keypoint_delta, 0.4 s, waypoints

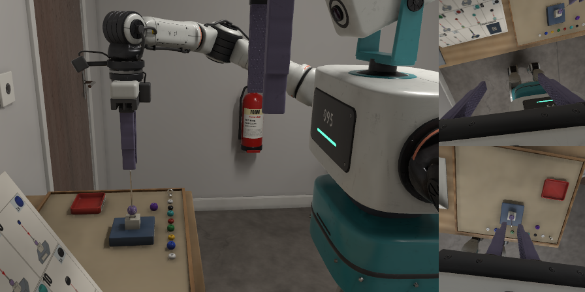R -176 272 770, 0 100 0, -12 0 99, 27. L 58 83 505, 0 100 0, -5 0 100, 128. Base. Camera 453, 1 29 96, 100 -2 0

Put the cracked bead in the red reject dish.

R500602500500500499500500499 B500500500
